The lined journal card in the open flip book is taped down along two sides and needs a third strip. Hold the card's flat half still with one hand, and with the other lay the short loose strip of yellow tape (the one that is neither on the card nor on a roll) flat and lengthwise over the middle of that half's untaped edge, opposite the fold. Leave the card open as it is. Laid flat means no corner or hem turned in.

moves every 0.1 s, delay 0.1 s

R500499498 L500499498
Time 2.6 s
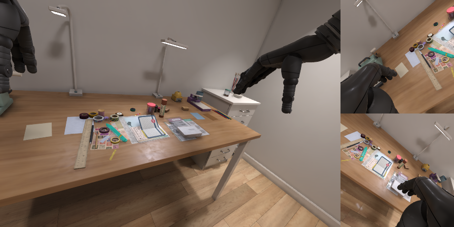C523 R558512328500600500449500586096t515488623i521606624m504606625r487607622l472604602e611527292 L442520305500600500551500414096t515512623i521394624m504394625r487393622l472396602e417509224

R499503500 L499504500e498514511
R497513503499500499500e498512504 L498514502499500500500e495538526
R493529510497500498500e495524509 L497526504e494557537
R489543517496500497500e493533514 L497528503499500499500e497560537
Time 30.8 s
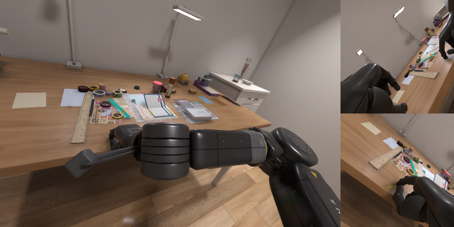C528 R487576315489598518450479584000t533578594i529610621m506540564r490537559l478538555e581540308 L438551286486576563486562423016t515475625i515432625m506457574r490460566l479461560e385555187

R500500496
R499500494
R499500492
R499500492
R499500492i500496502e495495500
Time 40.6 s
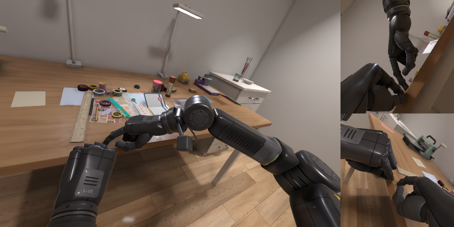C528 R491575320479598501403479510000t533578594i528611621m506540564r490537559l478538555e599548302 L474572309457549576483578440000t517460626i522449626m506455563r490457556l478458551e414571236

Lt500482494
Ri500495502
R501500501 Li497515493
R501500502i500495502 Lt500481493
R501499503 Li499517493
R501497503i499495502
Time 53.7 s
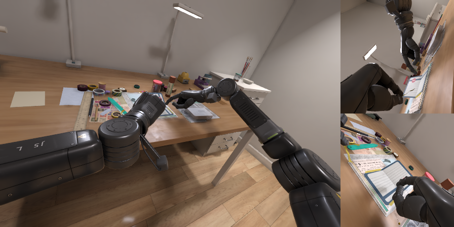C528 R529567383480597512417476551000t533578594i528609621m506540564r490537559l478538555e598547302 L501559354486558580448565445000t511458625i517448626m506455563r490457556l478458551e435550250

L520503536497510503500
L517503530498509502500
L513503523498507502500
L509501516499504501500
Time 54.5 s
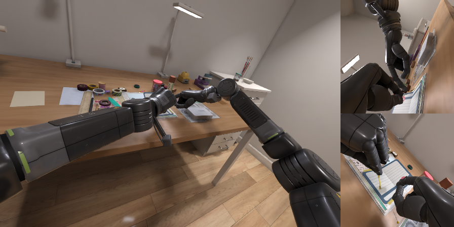C528 R529567383480597513418476551000t533578594i528609621m506540564r490537559l478538555e598547302 L510561370496561579438560450000t511458625i517448626m506455563r490457556l478458551e453544254

hold
hold
hold
R500498498 L499499497
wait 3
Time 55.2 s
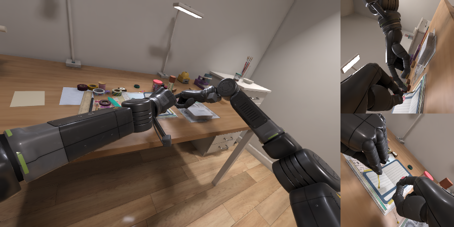C528 R529567383480597513418476551000t533578594i528609621m506540564r490537559l478538555e598547302 L510561370496561579438560450000t511458625i517448626m506455563r490457556l478458551e452544254

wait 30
R501505497 L504500497503501497500
R502512497 L507501497505503493500
R502515498 L507504499506502491500
R500511498e501503500 L504504500506501491500e507533500
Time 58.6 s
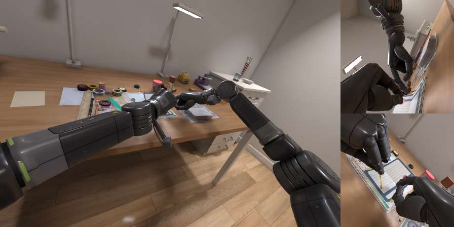C528 R530571382480597513418476551000t533578594i528609621m506540564r490537559l478538555e600549302 L512561370501558582440566454000t511458625i517448626m506455563r490457556l478458551e452553255

R500507498 L502505499504500494500e507522499
R500503498 L500503498e505510500
R500503498 L500503498e504505501
R499502499 L499503499
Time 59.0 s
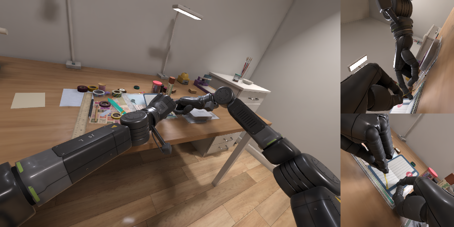C528 R529575383479597513418476551000t533578594i528610621m506540564r490537559l478538555e600550302 L512564371505554584445572457000t511458625i517448626m506455563r490457556l478458551e452560255

R499501499
hold
hold
hold
R500500499 L499500499
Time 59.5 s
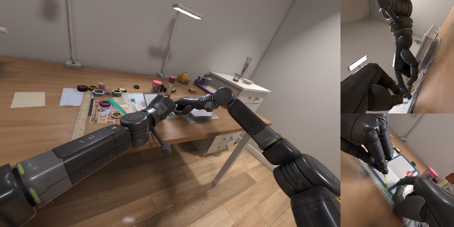C528 R529575383479597513418475551000t533578594i529611621m506540564r490537559l478538555e601550301 L512565371505554584445572457000t511458625i517448626m506455563r490457556l478458551e452560255

Ri501499501 L499501499
L499502498499500501500
Ri500498501 L498502498
Ri500498501 L497502497499500502500
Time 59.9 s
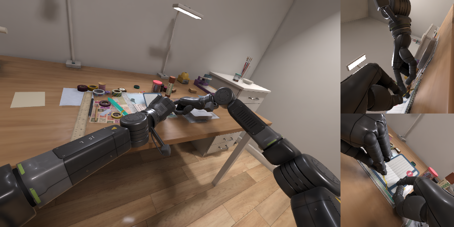C528 R529575383479597513418475551000t533578594i529611621m506540564r490537559l478538555e601550301 L512566371504555584444571456000t511458625i517448626m506455563r490457556l478458551e452560255

L497503497499500502500
L498502497499500502500
L498502498499500502500
hold
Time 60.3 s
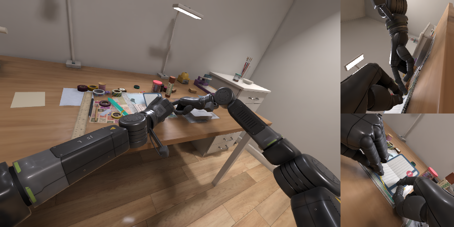C528 R529575383479597513418475551000t533578594i529612621m506540564r490537559l478538555e601550301 L511568370503556583442568455000t511458625i517448626m506455563r490457556l478458551e451558255

Ri500498500
hold
Ri500497501
Ri499496501
hold
Ri499496501
Ri500495502 L500498498
hold
Ri500495502
hold
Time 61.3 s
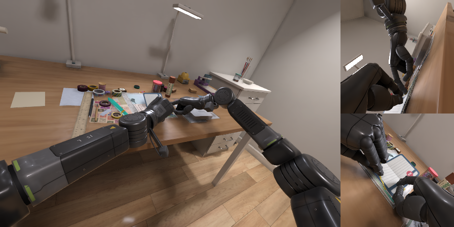C528 R529575383479597513418475551000t533578594i529610621m506540564r490537559l478538555e601550301 L511568370502556583442568455000t511458625i517448626m506455563r490457556l478458551e451558255

hold
L500498499t505487496i502513495m500500501
Lt504497498i500503498m500501505r500501502l501502502
L501497499t504508499i499492500m500501509r500502505l500501505
L500496498t504512499i498487500m500499507r500502509l500502505
L500496498t504512500i498486500m500500503
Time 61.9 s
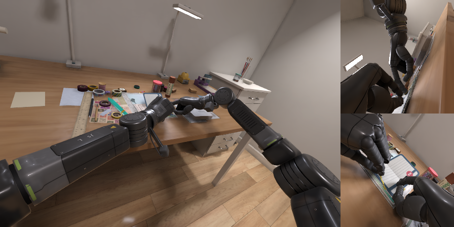C528 R529575383479597513418475551000t533578594i529610621m506540564r490537559l478538555e601550301 L511567370502556583442568455000t514465624i516442625m506456571r490460561l478460555e451557255

L500496499t501507500i499493500m500500502l500500502
Ri499495502 L500496499l501500502
Lm500500502r500500501
L498497497l500500502
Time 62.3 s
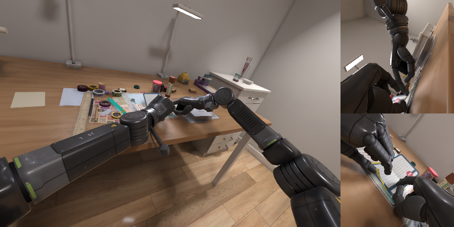C528 R529575383479597513418475551000t533578594i529610621m506540564r490537559l478538555e601550301 L511566371502556583442568455010t515471624i515435625m506456573r490460566l479461558e451557255

L496498496m500500501l500500502
L495498496
L494498495t500499500i500501500
Ri500496502 L493497495
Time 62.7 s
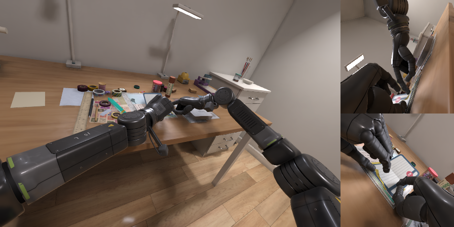C528 R529575383479597513418475551000t533578594i528610621m506540564r490537559l478538555e601550301 L510566369502556583442568455010t515471624i515435625m507456574r490460566l479461560e449557254

L493496494
L493494494
L493492494
Ri500497501 L496494496
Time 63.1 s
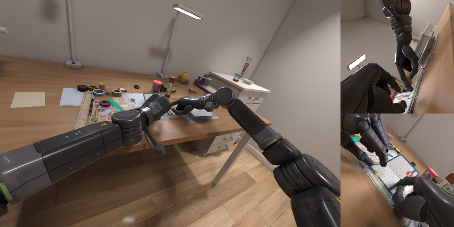C528 R529574383479597513418475551000t533578594i529610622m506540564r490537559l478538555e601550301 L507564368502556583442568455009t515470624i515436625m507456574r490460566l479461560e445556254

Ri500496501
Ri500497501
hold
Ri500496501
Lt504499500i500496501m500500502
Lt527488497i499476501m499498517r500501505l500500501
Lt545469485i501448492m497473545r498491535l499500516
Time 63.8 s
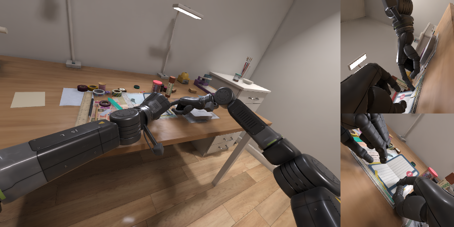C528 R529575383479597513418475551000t533578594i529610621m506540564r490537559l478538555e601550301 L507564367502556583442568455010t518470624i515433626m507456575r490460566l479461560e444555253

Lt544452469i506437478m495422543r494448553l492479540
Lt520444458i511450473m498402513r493404529l483435535
Lt497454463i509475483m501421481r495413499l480420507
Lt487474479i506491492r498452482l488446489
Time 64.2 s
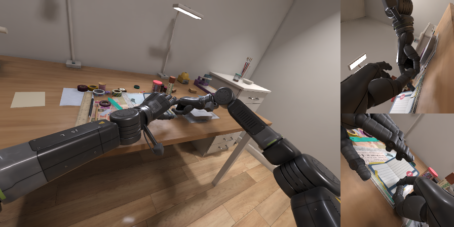C528 R529575383479597513418475551000t533578594i529610621m506540564r490537559l478538555e601550301 L507564367502556583442568455032t570414587i523364604m502369619r484388619l466418605e444555253

Lt490492496i503500500m501490491l498482489
Ri499496502 Lt496503506i502507506m501521515r500506504l501499499
Lt494511513i502516513m501580518r503554517l502518510
Lt487517516i502521515m501606479r506594490l511561507
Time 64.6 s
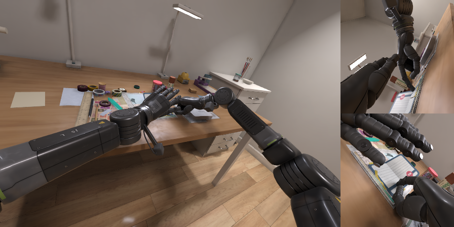C528 R529575383479597513418475551000t533578594i529610621m506540564r490537559l478538555e601550301 L507564367502556583442568455021t557400579i527365605m504363616r483368609l460384592e444555253

Lt478519512i501522513m501579442r507585450l517576474
Ri500496501 Lt482511505r503543443l513554456
Lt489507502r501508468l508517462
Lt497503500m500499493l503501485
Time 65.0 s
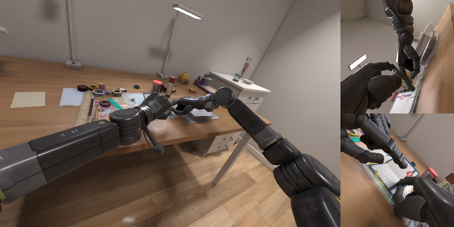C528 R529575383479597513418475551000t533578594i529610622m506540564r490537559l478538555e601550301 L507564367502556583442568455000t535419593i528389620m505460568r490464566l477464566e444555253

Lt499503501i500501501r500499494l501499495
L500500498497499498500l500499495
R500501499 L501502497492496495500
L503503495488494492500l500500498
